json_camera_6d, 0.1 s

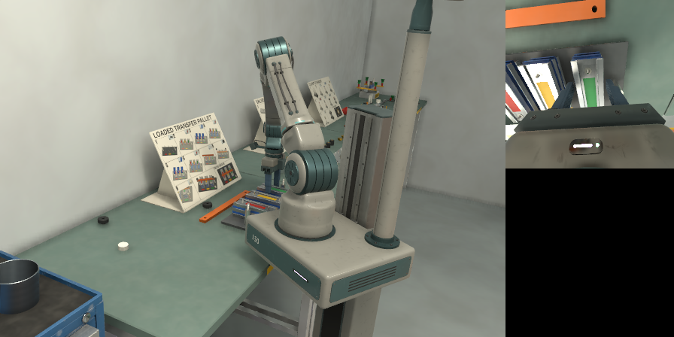R 73 69 1712, -3 95 30, 47 -25 85, 61. Base. Camera 691, 7 -94 -33
{"arm": {"position": [0.073, 0.069, 1.712], "rotation": [-0.883, -0.163, 0.439, 0.468, -0.249, 0.848], "gripper": 0.061}, "base": [0.000, 0.000, 0.000]}

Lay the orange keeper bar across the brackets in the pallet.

{"arm": {"position": [0.071, 0.048, 1.705], "rotation": [-0.891, -0.159, 0.425, 0.452, -0.252, 0.855], "gripper": 0.061}, "base": [0.000, 0.000, 0.000]}
